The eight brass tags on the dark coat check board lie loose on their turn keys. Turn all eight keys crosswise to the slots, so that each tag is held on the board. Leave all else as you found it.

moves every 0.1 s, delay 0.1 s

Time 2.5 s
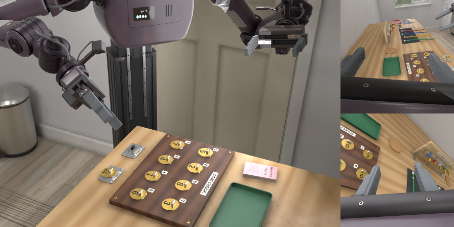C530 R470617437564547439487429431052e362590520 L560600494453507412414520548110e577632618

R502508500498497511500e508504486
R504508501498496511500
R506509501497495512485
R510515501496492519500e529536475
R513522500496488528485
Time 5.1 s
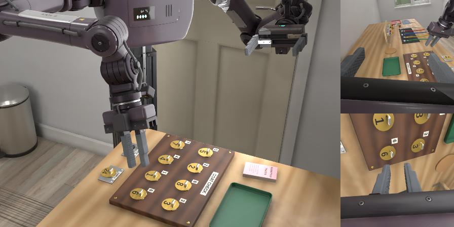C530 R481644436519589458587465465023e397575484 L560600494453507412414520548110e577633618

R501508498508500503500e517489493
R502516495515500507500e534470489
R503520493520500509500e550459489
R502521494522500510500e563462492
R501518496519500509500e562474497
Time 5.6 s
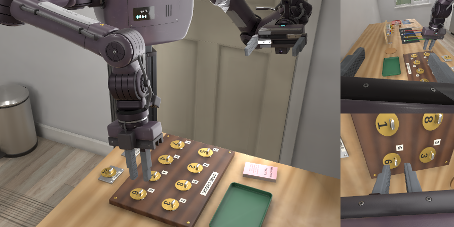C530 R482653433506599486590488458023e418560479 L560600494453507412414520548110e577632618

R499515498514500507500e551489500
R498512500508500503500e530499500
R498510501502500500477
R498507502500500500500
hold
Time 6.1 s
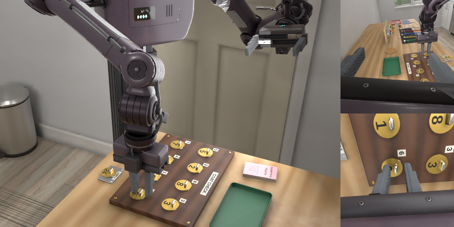C530 R482659432500600500590500457023e432557479 L560599494452507412415520548110e576633618

hold
hold
hold
R500499501500504500500
R500499501500524500500
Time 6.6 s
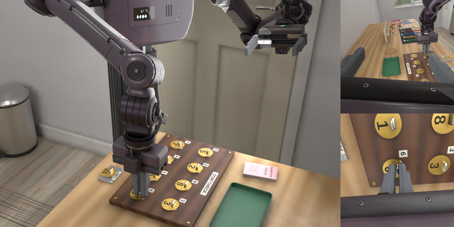C530 R482660432500600500589500455006e432558479 L560600494452507412414520548110e576633618

R500499501500545499500
R500499501500555499500
R500499501500557500500
R500499501500557500500
R500499502500556499500
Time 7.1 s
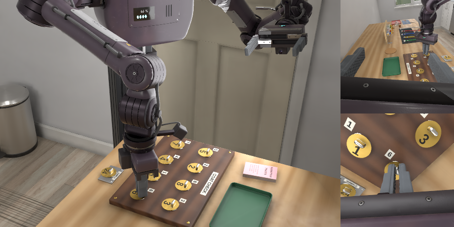C530 R482660432500600500510500400006e429565478 L560600494453507412414520548110e576633618

R500499502500546499500
R500499502500534500517
R500499503500519500500
hold
R500499503
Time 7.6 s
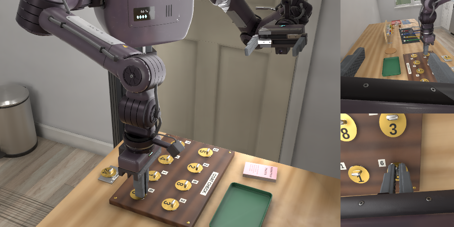C530 R482660432500600500457499410007e428568477 L560600494453507412414520548110e576633618

hold
hold
R499499500500498500500
R500493502500487500500
R501486505500474499500
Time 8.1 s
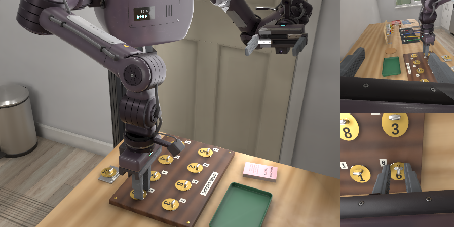C530 R483658433500600500465500406023e428567477 L560600494453507412414520548110e576633618

R504485514500461499500
R509488524500451500500
R512494529500447501500
R513501530500446500500e507486503
R510507524500448500500
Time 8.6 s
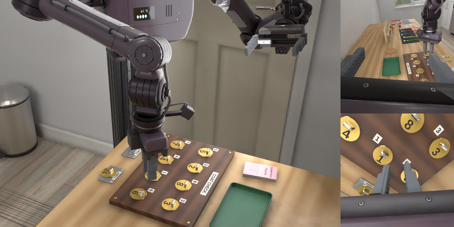C530 R488654445500600500553500415023e427558479 L560600494453507412414520548110e576633618

R506510516500453500500
R502511507500466500500
R500511502501479500477
R499506501501490500500
hold
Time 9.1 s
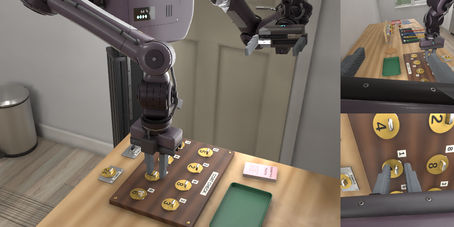C530 R490660449500600500591500458023e430557479 L560600494453507412414520548110e577633618

R498499501
hold
hold
hold
hold
R500500500500504500500
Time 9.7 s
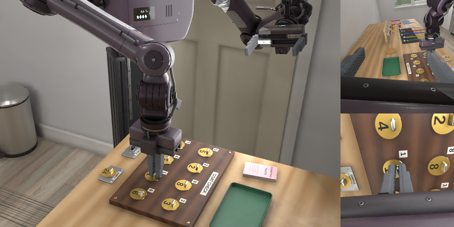C530 R490659449500600500590500457006e430557479 L560600494453507412414520548110e577633618

R500500500499524500500
R500500500499546500500
R500500500500556499500
R499500501500557499500
R499500501500557499500
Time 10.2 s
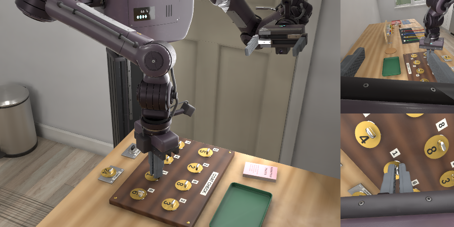C530 R490659449500600500542500409006e427563478 L560600494453507412414520548110e577633618

R499500502500556500500
R499500502500547500500e501507499
R499500503500534500517e503498500
R499500503501518500500
hold
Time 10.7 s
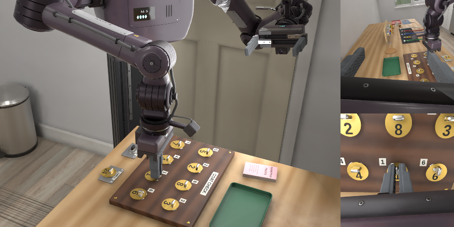C530 R490659448500600499459499409006e427565477 L560600494453507412414520548110e576632618

hold
hold
hold
R499498500500498500500
R500492502499488499500
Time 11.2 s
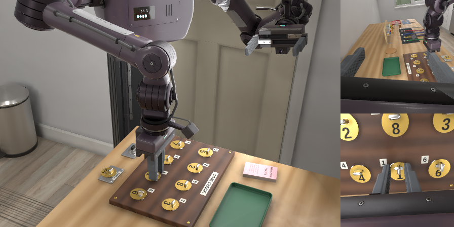C530 R490659449500600500458500409023e427565478 L560600494453507412414520548110e576632618

R501486505499475499500
R505485514500461500500e505483503
R509488523500450500500e509481504
R512495529500446500500
R513501531500447500500
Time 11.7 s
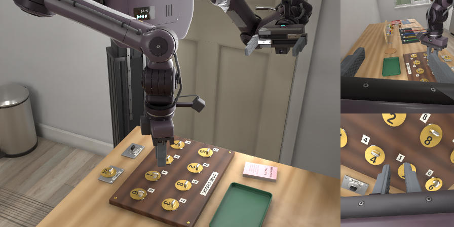C530 R494654458500600500535500406023e428557479 L560600495453507412414520548110e576633618

R510506524500449500500
R505510515500452500500
R502511507500465500500
R500510502500480500477
R499507501500491500500
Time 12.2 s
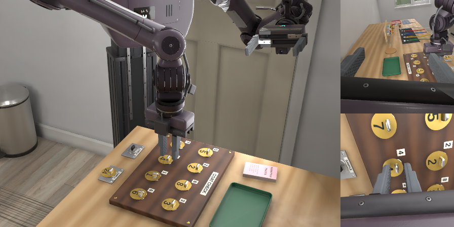C530 R498659465500600500589500455023e433555480 L560600494453507412414520548110e577633618

R499502501500497500500
hold
R498499500
hold
R500499499500504499500
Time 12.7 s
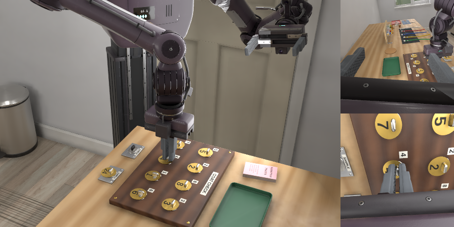C530 R498660465500600500591500458006e433555480 L560600495452507412414520548110e576633618

R500499500500525499500
R500499500500546500500
R499499500500555500500
R499499500500557500500
R498499501500557500500e497510498
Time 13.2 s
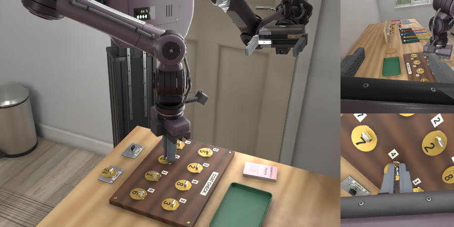C530 R498660465500600500531500405006e431561478 L560600494453507412414520548110e576633618

R498499501500556500500
R498499502500547500500
R498499503500534500517e501499500
R498499503500518500500
hold
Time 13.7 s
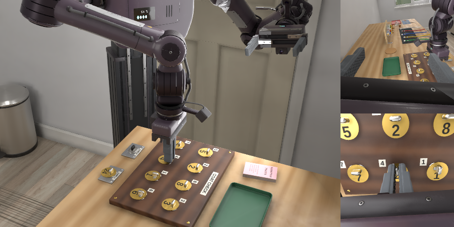C530 R498660464500600499458499409006e430563478 L560600494453507412414520548110e576633618

hold
hold
hold
hold
hold
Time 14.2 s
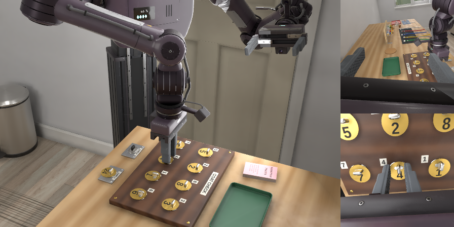C530 R498660465500600500458500409023e430563478 L560600495452507412414520548110e577633618

hold
hold
R498499501
hold
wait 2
R499492501500488499500
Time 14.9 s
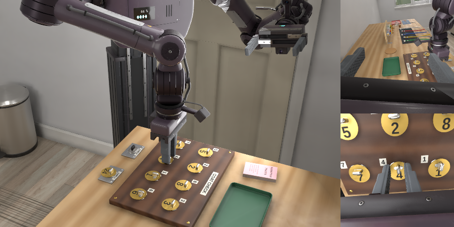C530 R498660465500600500458500409023e430563478 L560600494453507412414520548110e577633618

R501485504500474499500
R505485514500461500500
R509489523500451500500e513482505
R512495529500447500500
R514500530500446500500
